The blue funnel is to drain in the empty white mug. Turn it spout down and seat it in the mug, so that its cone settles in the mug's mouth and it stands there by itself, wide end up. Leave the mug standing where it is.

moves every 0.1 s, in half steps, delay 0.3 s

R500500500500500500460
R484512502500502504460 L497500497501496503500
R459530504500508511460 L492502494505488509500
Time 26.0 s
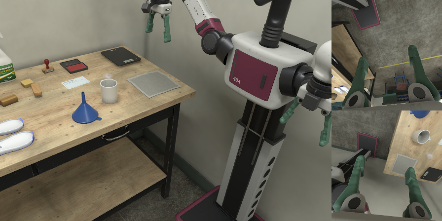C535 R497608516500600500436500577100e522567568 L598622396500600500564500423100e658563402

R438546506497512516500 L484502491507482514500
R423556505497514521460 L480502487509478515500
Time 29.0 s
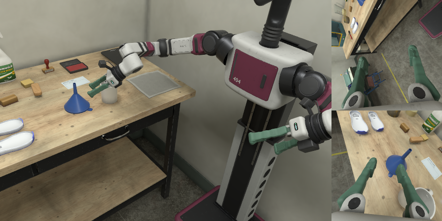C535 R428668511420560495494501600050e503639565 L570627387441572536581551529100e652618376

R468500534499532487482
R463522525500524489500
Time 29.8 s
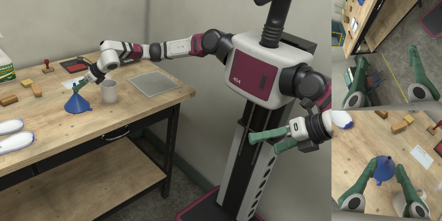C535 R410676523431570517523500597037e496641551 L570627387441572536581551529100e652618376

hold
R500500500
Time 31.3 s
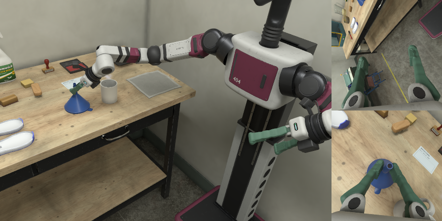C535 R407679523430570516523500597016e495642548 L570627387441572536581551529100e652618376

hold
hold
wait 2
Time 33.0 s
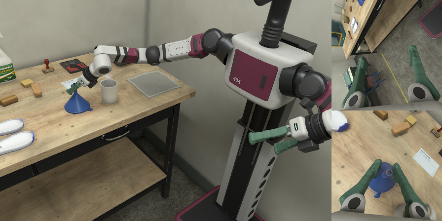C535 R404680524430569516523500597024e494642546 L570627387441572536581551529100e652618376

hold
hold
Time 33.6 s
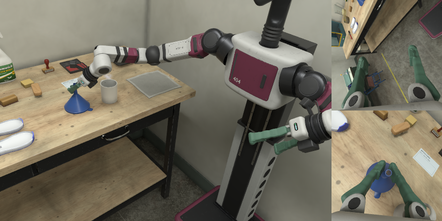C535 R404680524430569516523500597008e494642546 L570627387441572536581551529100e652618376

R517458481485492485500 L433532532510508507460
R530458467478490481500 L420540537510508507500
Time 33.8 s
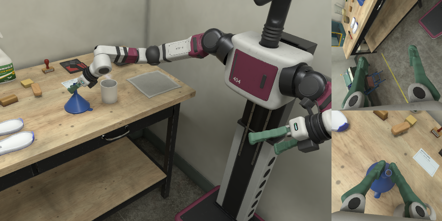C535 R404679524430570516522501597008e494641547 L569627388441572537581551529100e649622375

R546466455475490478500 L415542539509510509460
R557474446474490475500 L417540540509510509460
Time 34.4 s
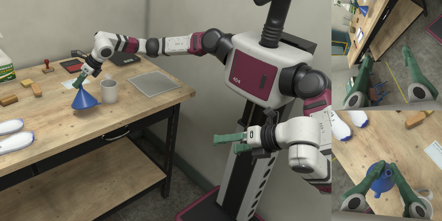C535 R416667512445583491515520597008e493634552 L544640400440562551579555526066e616650380

R579508421472488474500 L432534531508506506500
R581510422472490474500 L435534528508506508500
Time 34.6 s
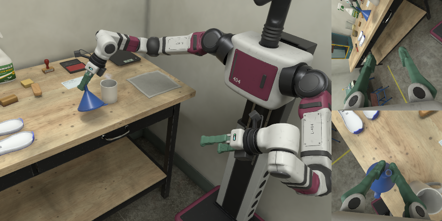C535 R424666504453586480513529595008e494634553 L536644404440558555579556526052e607655385

R581512422472490474500 L439532528508506508500
R579514421471488476500 L442530527508506508500
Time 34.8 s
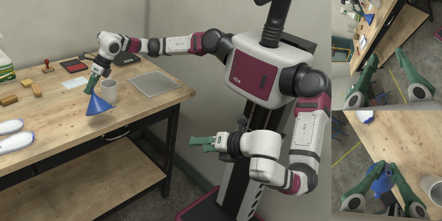C535 R432667496462587470512537592008e494637552 L528648408441555559578557526035e600658391

R576516422471488476500 L446530524508506508500
R575518426472488474500 L450528524508506508500
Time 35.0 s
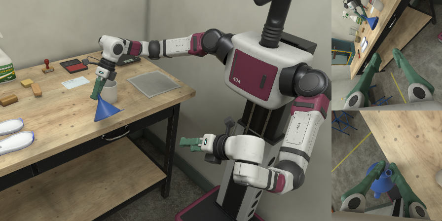C535 R441668487471587460512545588008e495640551 L520652411441551562577558525031e595660395

R571518429474488475500 L454524525508506508500
R568516432473488477500 L456522524506506505500
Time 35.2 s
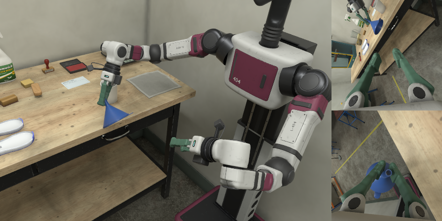C535 R450670479481584449512553584008e496645549 L514655414442548566577559525031e591661399

R563516436471488476500 L463520525506506505500
R558516443474490475500 L467518525506504507500
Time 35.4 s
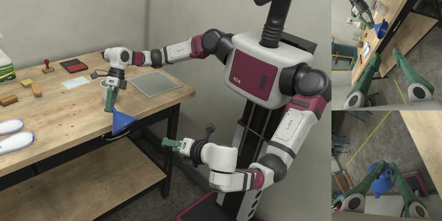C535 R458672470491580440514560578008e498650546 L508658417442544569576561525031e587661403

R551514450475490478500 L472514523506504507500
R541512457476490481500 L476512520506504505500
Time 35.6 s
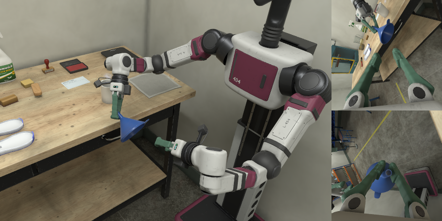C535 R465674463501573432516567572008e501655542 L504660420444541572575561524031e583661405

R532508466479492482500 L484510517507504503500
R524506476484494486500 L489506515505504504500
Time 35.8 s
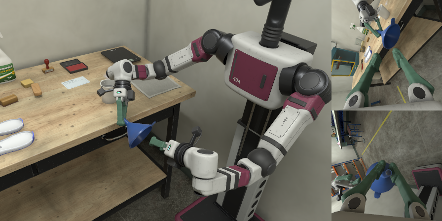C535 R471675457510566425520572566008e504660539 L500662423444538574574563524031e581660407

R513504486491496491500 L494502508
hold
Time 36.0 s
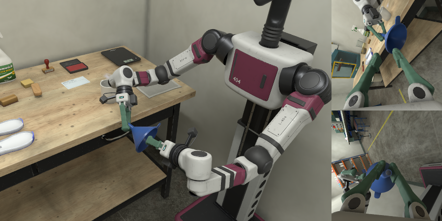C535 R475677452517558420523576560008e506663536 L498664426445534576573563524031e580660408

hold
hold
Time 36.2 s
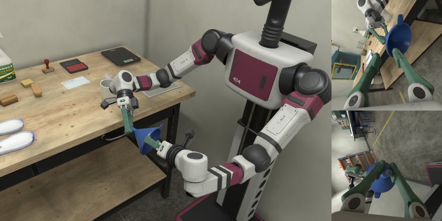C535 R477677450521553418526578557008e507664534 L496664427446532577573564524031e579659409

hold
L489510515504500500489
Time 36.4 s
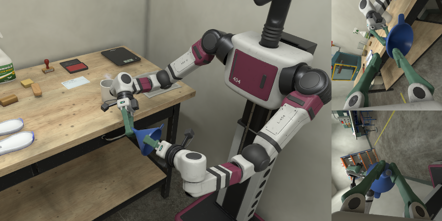C535 R477678450522552417526578556008e507664534 L496664427445533577573564524031e579659409

L479520532507498499500
L476518535
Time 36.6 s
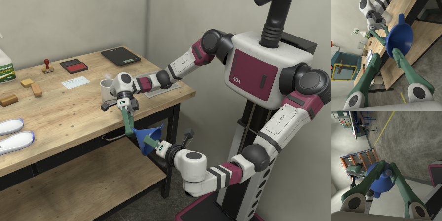C535 R477677450522552418526578556008e507664534 L496664427445533577573564524031e579659409

L481514529503500499500
L486510522
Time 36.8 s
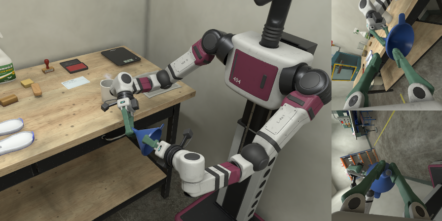C535 R477677449522552418526578557008e507664534 L493667431445530578573563527031e578660412

L489506515
L494502508
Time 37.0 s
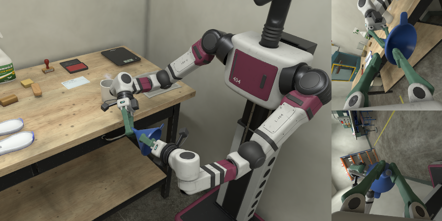C535 R477677450522552418526578556008e507664534 L492668434445530578573563527026e576660414

hold
hold
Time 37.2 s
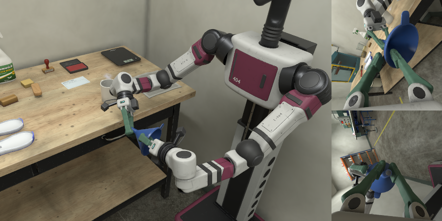C535 R477677450522552418526578556008e507664534 L490669436445530578573563527020e575659415

L500500500500500500480
hold
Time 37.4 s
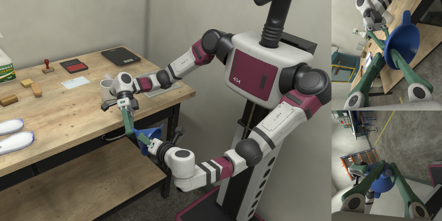C535 R477677450522552418526578556008e507664534 L490669436445530578573563527020e575659415

hold
hold
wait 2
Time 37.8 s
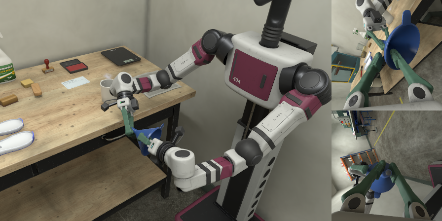C535 R477677450522552418526578556008e507664534 L490669436445530578573563527013e575659415

hold
hold
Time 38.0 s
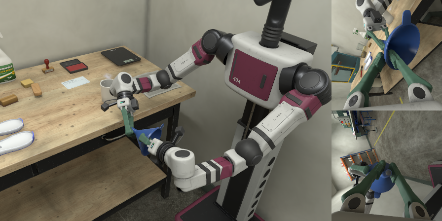C535 R477678450522552418526578557008e507664534 L490669436445530578573563527004e575659415

hold
hold
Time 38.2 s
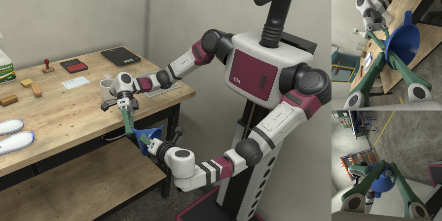C535 R477677450522552418526578556008e507664534 L490669436445530578573562527003e575659415

R502500501500500500518
hold
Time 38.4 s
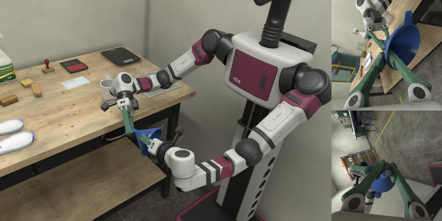C535 R477678450522552418526578556008e507664534 L490669436445530578573562527003e575659415

hold
hold
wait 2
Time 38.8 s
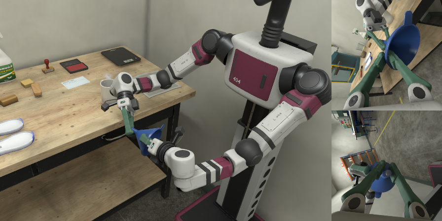C535 R478678450522552417526578556012e507664534 L490669436445530578573562527003e575659415

R492488508497500497510 L501496494499494502500
R478466519492500492500 L497492483495486502500
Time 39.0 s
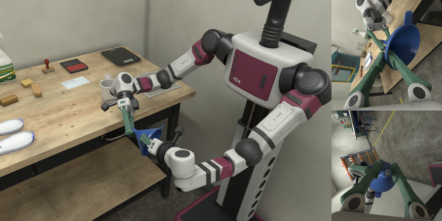C535 R478678450522552418526578556026e507664534 L490669436445530578573563527003e575659415

R472450525489502486500 L492490473492478503500
R471444520486506478500 L489486466489472504500
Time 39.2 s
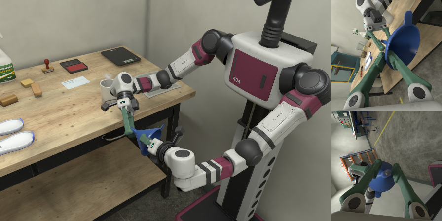C535 R477677450522552417526578556027e507664535 L490669436445530578573563528003e576660415

R481448509485510474500 L489484465489470506500
R495458498486512472500 L489484465489470506500
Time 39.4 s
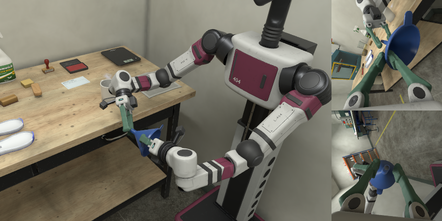C535 R474671453524547415531579552036e504661537 L489668432437532571569565532003e578662415

R505470489488514468500 L489486466489470506500
R513482486490514467500 L488486468489472504500
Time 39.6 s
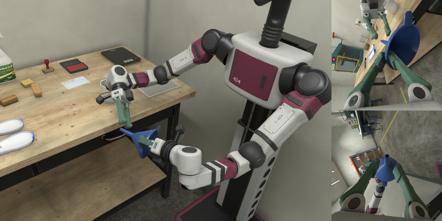C535 R471666454526541412538579548036e503659538 L488666429431533564565567536003e580664416

R517490486492514468500 L489488471491472505500
R521494483494512469500 L490488474491474505500
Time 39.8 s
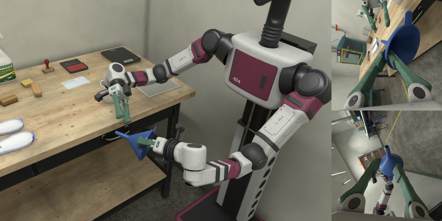C535 R471662454525534409549576542036e504660538 L487664426423534554559570540003e582666416

R521498483497512468500 L489488475491476505500
R518502484498512466500 L487488475491476505500
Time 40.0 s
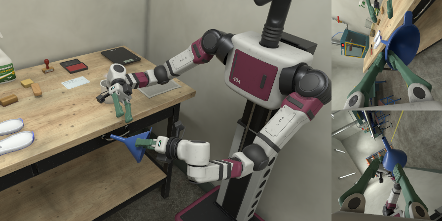C535 R473661452524528407561570537036e506662538 L485663422417535544554572543003e583667417

R514506482499512467500 L489490475492476503500
R510508483501512468500 L489490475490476502500
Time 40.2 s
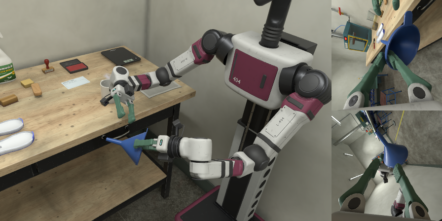C535 R475660450523523405571563532036e508664538 L484662419413535535548575546003e583668418

R505508483503512469500 L488490477492476503500
R501508483504510471500 L489492480492480503500
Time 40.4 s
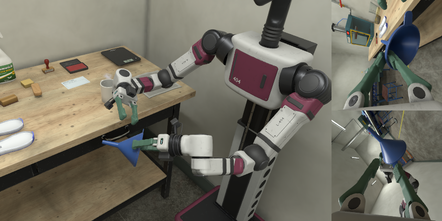C535 R477660448521519404580553528036e510667537 L483661416409534525542577548003e584668419

R494508484505508474500 L490494483492482503500
R490506483504508476500 L491494485495484502500
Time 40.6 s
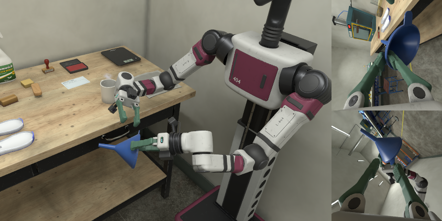C535 R478661446519518403587542525036e512668536 L481659413407534516537579548003e583669421

R492504488503506484500 L493496490497490503500
L497498497497496501500
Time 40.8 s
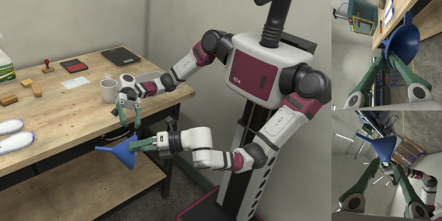C535 R478662444517517403592532522036e512669534 L480659411406533508532581549003e583669422

R500500500
L502498501
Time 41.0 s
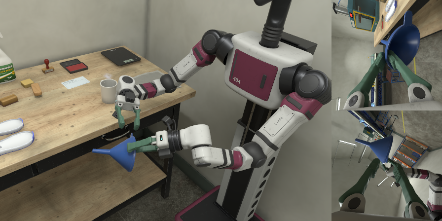C535 R476663442516517403595523520036e512669533 L479658410405532502529582549003e582669423

hold
R503494497508500501500
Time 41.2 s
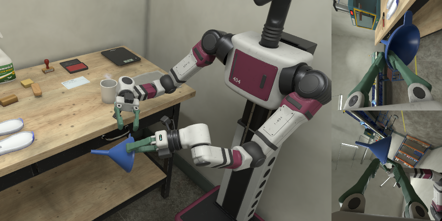C535 R476663442516517403596522519036e512669532 L479658410405532500528583549003e582669423

R507484494520504504500
R509486484522504505484
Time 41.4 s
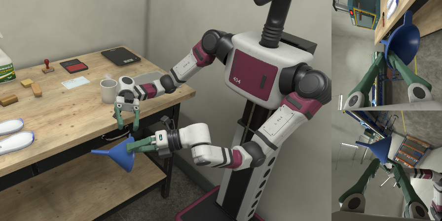C535 R476663442516517403596522519036e512669532 L479658410405532501528583549003e582669423

R508500466512502503500
R508510458
